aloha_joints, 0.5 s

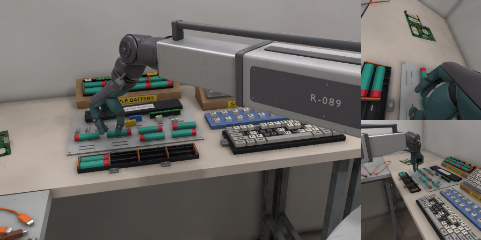R joints -17 88 186 14 -59 -27, 744 273 42, -7 -6 -100, 76 65 -9, 27, tips 15 26 122, 23 68 123, 7 69 123, -8 32 78, -18 33 70. Torso joints 592. Base. Camera -117 513 494, 80 -41 -44, -47 -88 -4
[-0.305, 1.528, 0.186, 0.248, -1.024, -0.474, 0.29, 0.015, 0.026, 0.122, 0.023, 0.068, 0.123, 0.007, 0.069, 0.123, -0.008, 0.032, 0.078, -0.018, 0.033, 0.070, 0.592, 0.000, 0.000, 0.000]

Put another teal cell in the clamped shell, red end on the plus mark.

[-0.376, 1.515, 0.184, -0.345, -0.976, 0.604, 0.29, 0.015, 0.027, 0.122, 0.023, 0.068, 0.123, 0.007, 0.069, 0.123, -0.008, 0.032, 0.078, -0.018, 0.032, 0.070, 0.592, 0.000, 0.000, 0.000]
